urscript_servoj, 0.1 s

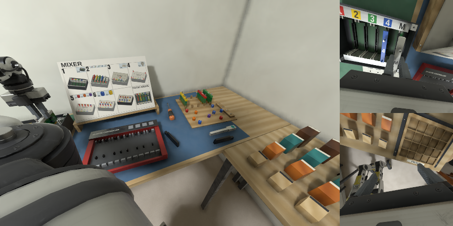R joints 31 101 -10 119 -71 104 -153, 295 -406 248, 0 0 -100, 0 -100 0, 110. L joints 79 119 -84 59 -84 93 0, 45 741 141, -3 -5 -100, 87 -49 0, 14. Torso joints 391. Base. Head 40 37. Camera 106 56 458, 61 51 -61, 64 -77 0
servoj([0.5396, 1.7695, -0.1746, 2.0699, -1.2345, 1.8082, -2.6728]) # right
rq_move(0) # right
servoj([1.3867, 2.0814, -1.4746, 1.0279, -1.4610, 1.6173, 0.0052]) # left
rq_move(222) # left
set_torso([0.391])
set_base([0.000, 0.000, 0.0000])
set_head([0.6990, 0.6499])

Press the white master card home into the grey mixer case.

servoj([0.5411, 1.7702, -0.1765, 2.0699, -1.2343, 1.8075, -2.6735]) # right
servoj([1.4027, 2.0937, -1.5069, 1.0508, -1.4539, 1.5887, 0.0216]) # left
rq_move(255) # left
